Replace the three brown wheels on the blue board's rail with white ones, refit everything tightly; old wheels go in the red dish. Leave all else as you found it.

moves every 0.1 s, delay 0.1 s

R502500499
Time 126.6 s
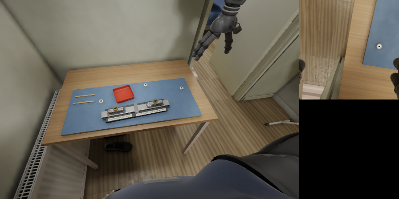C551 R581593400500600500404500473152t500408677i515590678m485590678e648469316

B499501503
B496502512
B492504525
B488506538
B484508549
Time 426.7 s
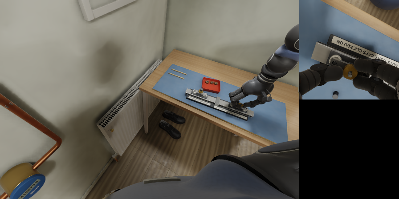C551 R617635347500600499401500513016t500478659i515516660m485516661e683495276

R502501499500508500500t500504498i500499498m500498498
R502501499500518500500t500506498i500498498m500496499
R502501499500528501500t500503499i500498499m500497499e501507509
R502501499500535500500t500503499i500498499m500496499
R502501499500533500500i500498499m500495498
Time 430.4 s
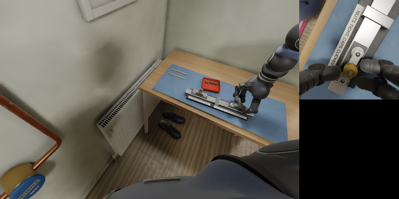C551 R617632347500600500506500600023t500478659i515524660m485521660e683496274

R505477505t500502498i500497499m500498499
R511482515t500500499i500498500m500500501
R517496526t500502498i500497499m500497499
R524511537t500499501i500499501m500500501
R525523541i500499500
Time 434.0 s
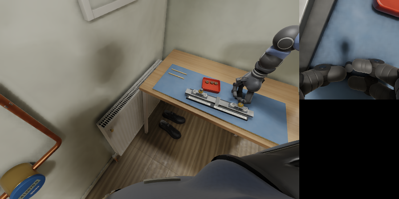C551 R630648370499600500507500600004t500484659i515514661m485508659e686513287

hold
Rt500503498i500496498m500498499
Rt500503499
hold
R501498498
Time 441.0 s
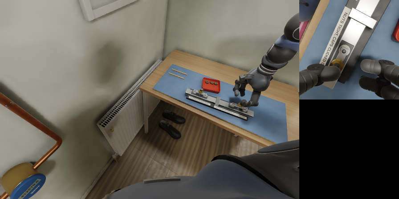C551 R618628353499600498506502600035t500470662i515528660m485528660e683497277

R501461496t500488505
R500451497t500504496
R500453498t500509492
R502461499t500509493
R502474501t500505496
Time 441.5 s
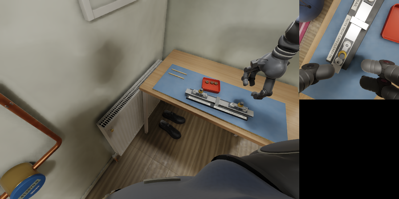C551 R617606353500600500506500600038t500468660i515528660m485529660e680486266

R502486500e493490508
R502494500500500500500e495494511
hold
hold
R502502498
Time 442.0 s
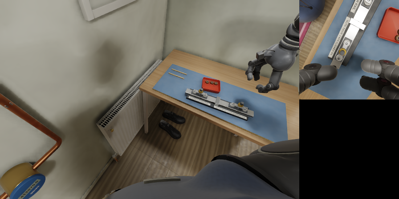C551 R617601353500600500506500600036t500470659i515528660m485529660e678483264

hold
hold
hold
hold
hold
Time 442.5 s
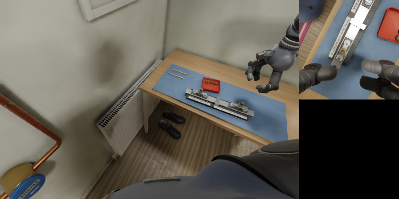C551 R617602353500600500506500600036t500470659i515528660m485529660e678483264

hold
hold
hold
hold
hold
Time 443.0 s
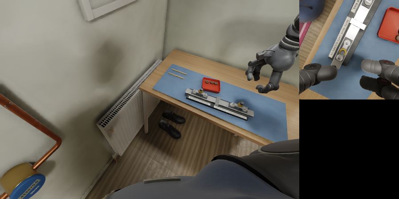C551 R617602353500600500506500600036t500470659i515528660m485529660e678483264

done
